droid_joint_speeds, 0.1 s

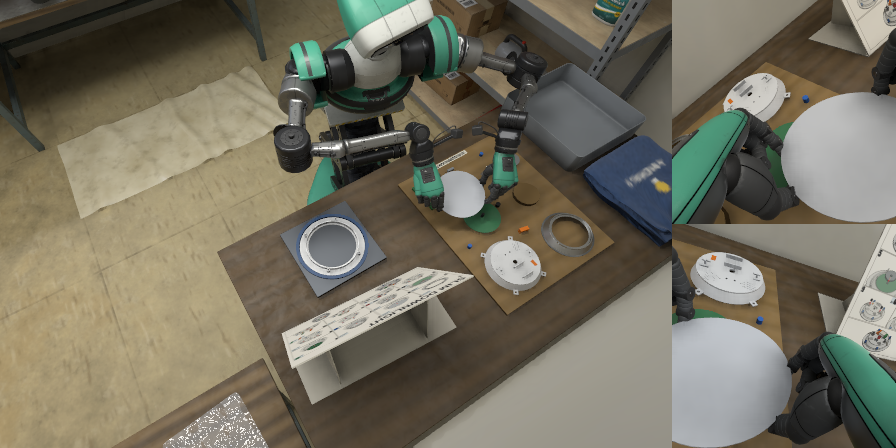R joints 109 23 -90 112 -126 83 -76, 518 68 869, 3 24 -97, 99 -14 0, 24, tips 13 20 124, 15 75 126, 6 43 72, -10 40 64, -21 39 58. L joints 66 69 -42 121 69 -68 44, 536 206 872, -3 -24 -97, -99 13 0, 18, tips 14 -24 123, 15 -71 125, 6 -44 69, -10 -40 61, -21 -39 55. Torso joints 135. Base. Camera 1076 -359 1870, -49 11 -87, 26 96 -3

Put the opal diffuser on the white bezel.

[0.01, -0.01, 0.00, 0.02, 0.00, 0.03, 0.02, 0.91, 0.000, 0.000, 0.000, 0.000, 0.000, 0.000, 0.000, 0.000, 0.000, 0.000, 0.000, 0.000, 0.000, 0.000, 0.000, -0.02, 0.05, 0.02, 0.04, 0.02, 0.02, 0.01, 0.77, 0.000, 0.000, 0.000, 0.000, 0.000, 0.000, 0.000, 0.000, 0.000, 0.000, -0.009, 0.011, -0.007, -0.011, -0.008, 0.000, 0.049, -0.190, -0.51]
